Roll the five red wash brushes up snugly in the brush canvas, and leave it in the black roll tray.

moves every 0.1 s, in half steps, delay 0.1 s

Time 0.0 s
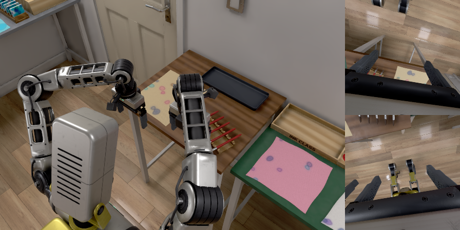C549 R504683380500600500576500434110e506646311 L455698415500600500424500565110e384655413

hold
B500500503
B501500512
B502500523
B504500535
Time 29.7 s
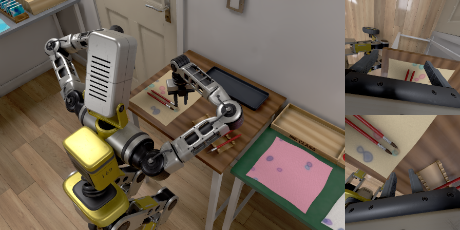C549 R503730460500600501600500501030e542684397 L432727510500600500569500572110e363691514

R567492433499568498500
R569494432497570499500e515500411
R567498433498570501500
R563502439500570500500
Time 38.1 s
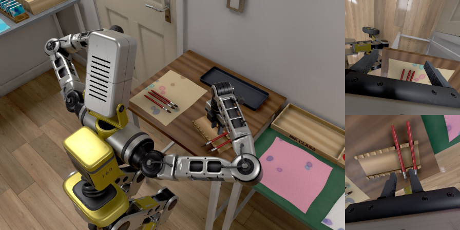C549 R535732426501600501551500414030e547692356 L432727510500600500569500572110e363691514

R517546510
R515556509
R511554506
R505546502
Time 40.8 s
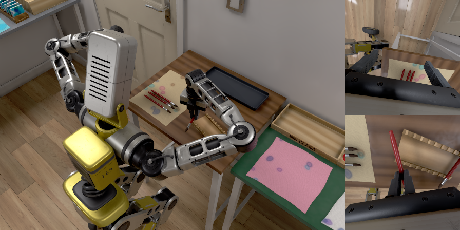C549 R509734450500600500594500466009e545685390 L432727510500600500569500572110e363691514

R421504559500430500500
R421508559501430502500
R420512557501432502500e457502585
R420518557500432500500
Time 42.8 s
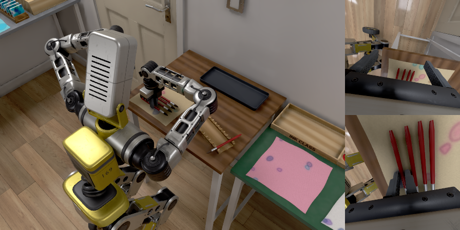C549 R468749479500600500568500574014e522695431 L432727510500600500569500572110e363691514

R536450468500504500516e532476463
R557448450500518500500e548474443
R573452437500534500500e557476424
R583460429500552500500e560478410
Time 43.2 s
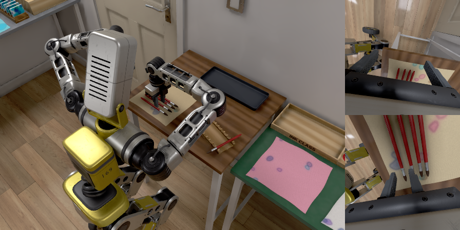C549 R480738469500600501577500564030e532688419 L432727510500600500569500572110e363691514

R584468426498564501500e557482403
R586474425498568501500e550488397
R588480425498570501500e544494391
R590482424497570499500
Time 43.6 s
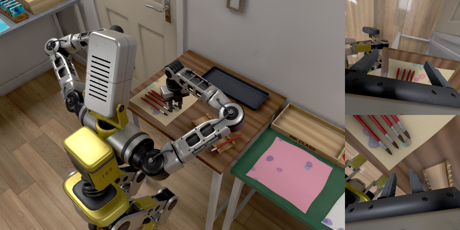C549 R498732453499600501598501521030e543685396 L432727510500600500569500572110e363691514

R589486422497570499500
R587490423499570498500
R590492424500570500500
R590494424500568500500
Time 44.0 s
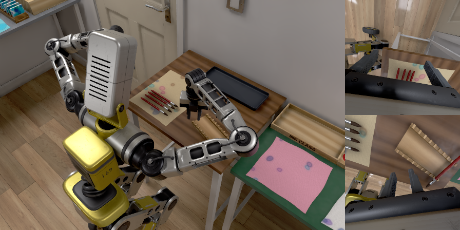C549 R515729439500600501597500475030e547687378 L432727510500600500569500572110e363691514

R588500425498568501500e495522398
R579504430497568499500
R571506440499568498500
R554512454499558498500
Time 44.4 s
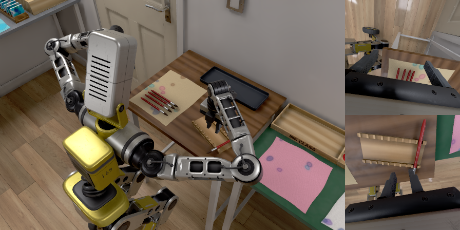C549 R533729423500600501572501431030e547692357 L432727510500600500569500572110e363691514

R538514467498544501500
R519510483498524501500
R507504495
hold
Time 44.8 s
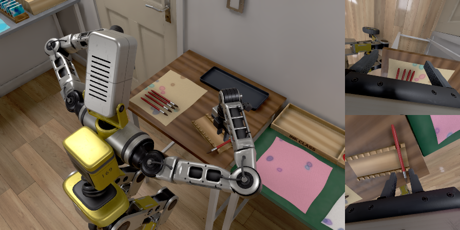C549 R540732417500600500551500414030e545696348 L432727510500600500569500572110e363691514

hold
R507512506
R515528509
R517546510
R515556511
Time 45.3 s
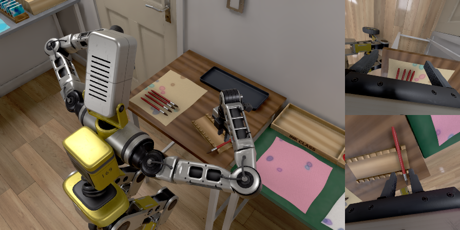C549 R541734418500600500551500414030e546697349 L432727510500600500569500572110e363691514

R511554506
R505546502
R503532501
R501518502
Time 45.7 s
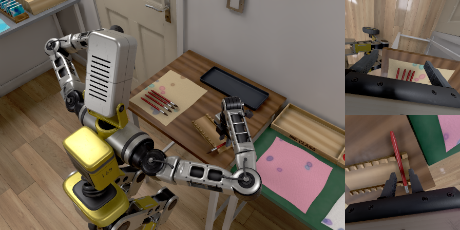C549 R543745420500600500551500414030e546701348 L432727510500600500569500572110e363691514

R500508500
hold
hold
R500500500500500500470
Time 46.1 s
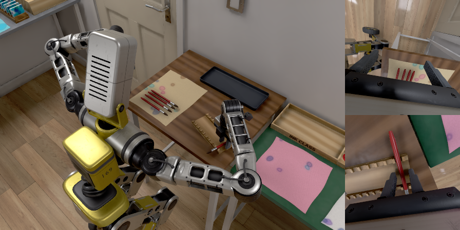C549 R544748420500600500551500414030e546702348 L432727510500600500569500572110e363691514

hold
hold
hold
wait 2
R496488502
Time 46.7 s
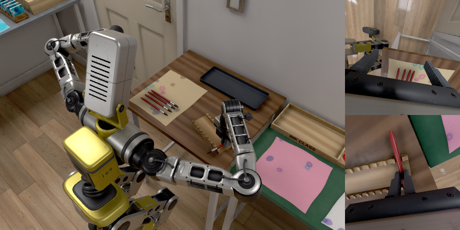C549 R544748420500600500551500414009e546702348 L432727510500600500569500572110e363691514

R492476506
R478466516e503478518
R463462526500498500500e505470533
R443462541500484500500
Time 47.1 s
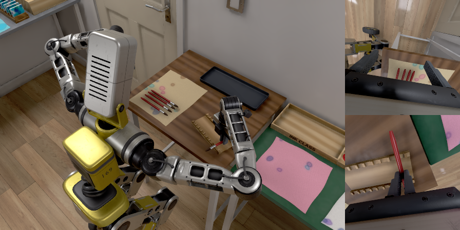C549 R540743422500600500552500414009e547698352 L432727510500600500569500572110e363691514

R428468551500466500500
R418474558500448500500
R412480560500436500500
R411488563501430502500e497468592
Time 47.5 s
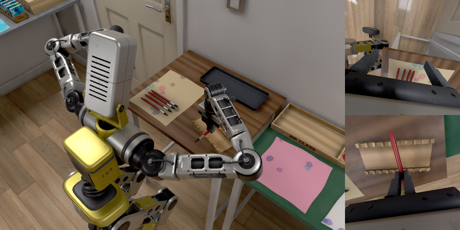C549 R525736433501600500574500433009e549691369 L432727510500600500569500572110e363691514

R411492563501430502500
R411496563501432502500
R411500563501432502500
R411504563500430500500
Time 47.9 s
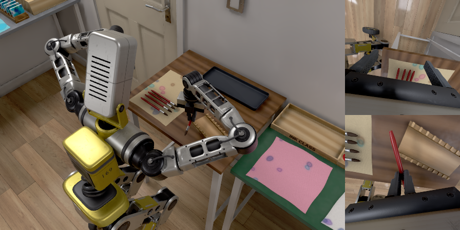C549 R508735445500600500596500472009e547687385 L432727510500600500569500572110e363691514

R411506563502430499500
R411512563503432501500e456498598
R411516563501432502500e450502594
R412522560500432500500e445512592
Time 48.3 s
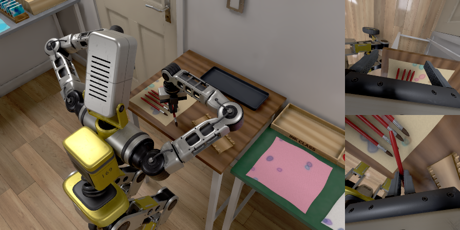C549 R486736460500600500596500529009e536686412 L432727510500600500569500572110e363691514

R416530559501434502500e442520585
R426536552503442501500
R439540545503454501500
R457542531500474500500
